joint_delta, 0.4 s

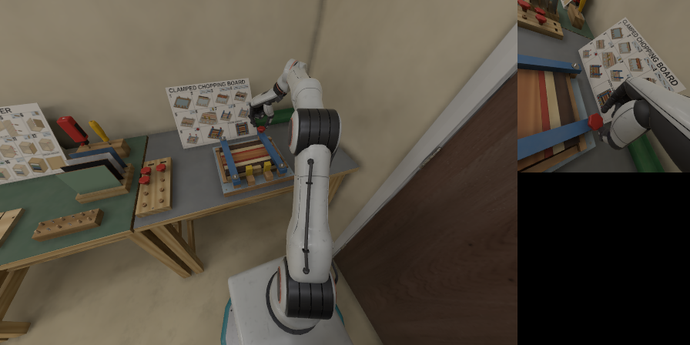R joints 22 36 60 12 82 -99, 755 -137 112, 2 -1 -100, 71 70 1, 17, tips 10 43 174, 22 101 178, 9 62 105, -14 57 94, -30 56 85. Torso joints 369. Base. Head -19 47. Camera 19 129 596, 64 -22 -73, -33 -94 0

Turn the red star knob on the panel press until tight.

R503481533508491500486t513511499i502482496m500500498r500500497l500500498 B499500500
